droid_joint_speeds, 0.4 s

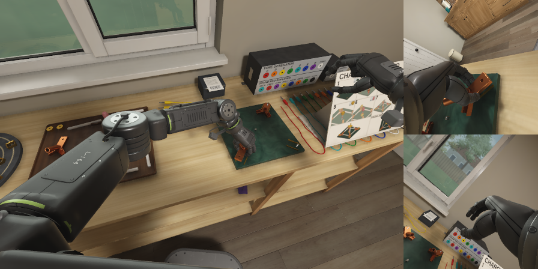R joints 86 92 -81 127 63 -19 30, 511 -290 371, 58 27 -76, 70 32 64, 28, tips 13 19 105, 20 59 105, 5 60 105, -8 34 55, -18 33 50. L joints 69 1 -91 56 109 -56 -77, 501 -125 56, 10 -6 -99, 44 90 -2, 22, tips 12 -22 104, 20 -57 105, 5 -57 106, -8 -35 47, -18 -35 43. Torso joints 741. Base. Head 4 52. Camera 129 2 624, 61 5 -79, 7 -100 0

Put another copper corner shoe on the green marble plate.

[0.00, 0.00, 0.00, 0.00, 0.00, 0.00, 0.00, 0.65, 0.000, 0.000, 0.000, 0.000, 0.000, 0.000, 0.000, 0.000, 0.000, 0.000, 0.000, 0.000, 0.000, 0.000, 0.000, -0.01, -0.04, 0.01, -0.06, -0.01, -0.01, -0.02, 0.91, 0.000, 0.000, 0.000, 0.000, 0.000, 0.000, 0.000, 0.000, 0.000, 0.000, 0.000, 0.000, 0.000, 0.000, 0.000, 0.000, 0.000, 0.000, 0.000, 0.00, 0.00]
